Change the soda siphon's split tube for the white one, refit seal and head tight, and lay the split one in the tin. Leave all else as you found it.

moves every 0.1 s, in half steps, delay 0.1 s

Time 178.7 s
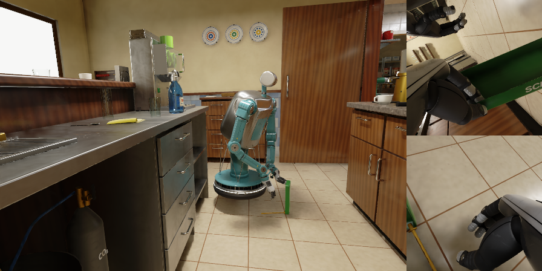C510 R620697689515588546528541413036t515522624i521572625m504572625e550598689 L663684717581536454550498586000t516461624i521448625m505447624e649601793

R494506497 L495488486506492499500
R494506497 L495488488508492501500
R494504497 L495490486508492501500
R494504499 L497490486506492499500
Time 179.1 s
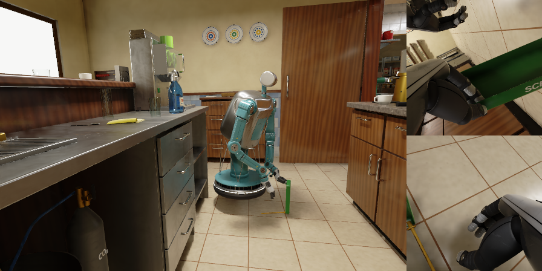C510 R619698688515588546528541413036t515522624i521572625m504572625e549598689 L662682714583539460545494589000t516461624i521448625m505447624e646601795

R494504499 L497488484506492499500
R496504498 L496488482508492501500t502484494i499505498
R496504496 L495488484508492501500
R496502498 L494486482508494501500
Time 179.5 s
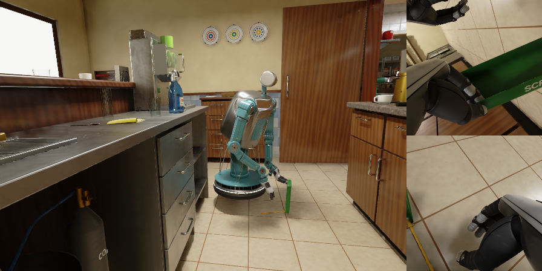C510 R618699688515588546528541413036t515522624i521572625m504572625e549598689 L661680711585541468540489591000t516461624i521448625m505447624e642601795

R496502498 L494486480508494501500
L496488480506492501500
L494488482506492501500e467498489
L495488484506494501500
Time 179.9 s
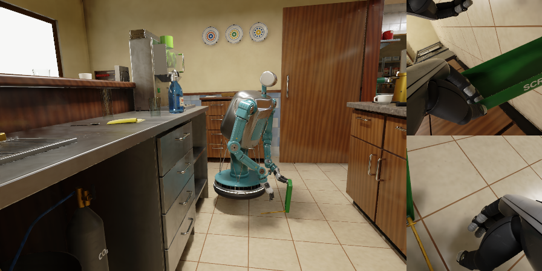C510 R617699688515588546528541413036t515522624i521572625m504572625e549598689 L661678707586544475535484592000t516460624i520447625m505447624e636601793

L497490486506496501500
L499492488506496499500
L497492490
L497494494502498500500
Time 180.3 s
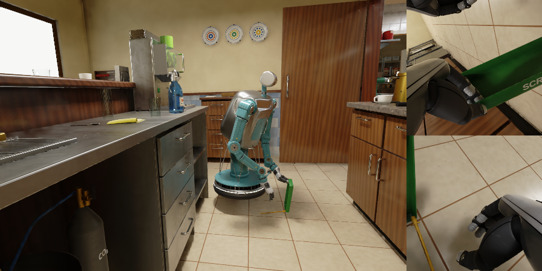C510 R617699688515588546528541413036t515522624i521572625m504572625e549598689 L660676705587545479533480592000t516460624i520447625m505447624e633601791

L498496496
hold
hold
hold
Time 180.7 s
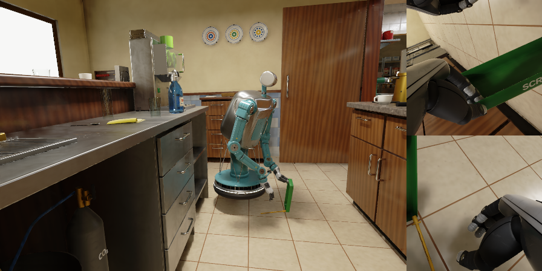C510 R617699688515588546528541413036t515522624i521572625m504572625e549598689 L660676704587545480532479592000t516460624i520447625m505447624e631601791

R500502500 L500498498
hold
R498504500500502498500 L498496498
R498506502502504498500 L498494496500502500500
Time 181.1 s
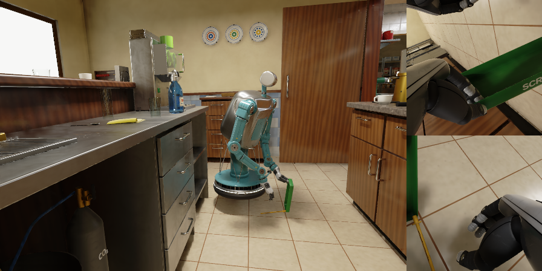C510 R617699688516588546528540413036t515522624i521572625m504572625e549598689 L660675704587545480532479592000t516460624i520447625m505447624e631601791

R498508504502504498500 L496492496t501485494i500507497m500508496
R498508504502506498500 L496490496500504500500
R496510504502506498500 L494488495
R496512504502508498500 L494488495500504500500
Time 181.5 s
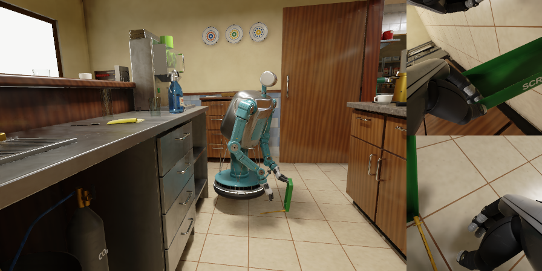C510 R617701688519587546525541413036t515522624i521572625m504572625e550598690 L659674703586545479534479592000t516460624i521447625m505447624e631600791

R496514504504508498500 L491486493500506502500
R497514506504510496500 L491486493500506502500
R497514506504510496500 L493484493500506500500
R497516506504510498500 L491484493500506500500
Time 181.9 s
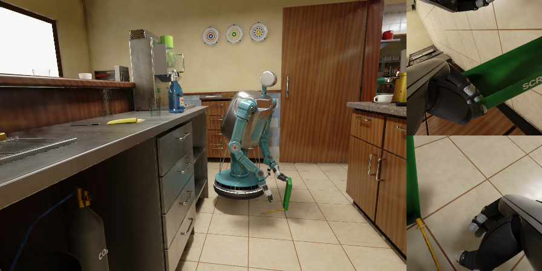C510 R617704690524585547520543412036t515522624i521572625m504572625e551598693 L657671701585546475538479590000t516460624i521447625m505447624e629600793

R496514504502510498500 L489484493500506500500
R497512506502508496500 L489484493500506500500
R496510504502506498500 L493486493500506500500
R498508504502506498500 L494488495e503500506
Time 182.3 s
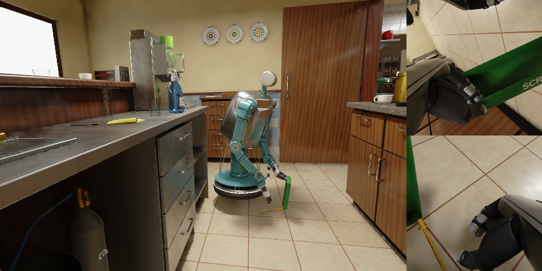C510 R616707691529583547516544412036t515522624i521572625m504572625e553599696 L655668700584546472542478588000t516460624i521447625m505447624e627600794

R498508504502506498500 L494490497500504500500e508502505
L494492497500504500500e508502505
R500504500502502500500 L494492497e504502504
R500504500 L496492496500502500500
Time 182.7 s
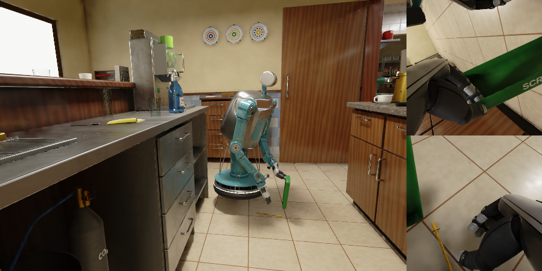C510 R616708691531582547513546412036t515522624i521572625m504572625e555599697 L654666699583547470544478587000t516460624i521447625m505447624e628600796

R500502500500502500500
L498496500500502500500
L498498500t500486495m500509495
hold
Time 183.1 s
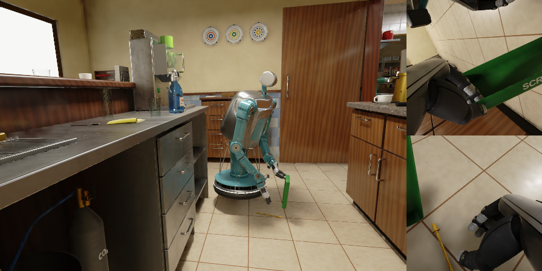C510 R616709691532582547513546412036t515522624i521572625m504572625e555599697 L653665698583547469545478586000t516460624i521447625m505447624e628600796

hold
hold
R500498498502502502500
R498496496507504507500
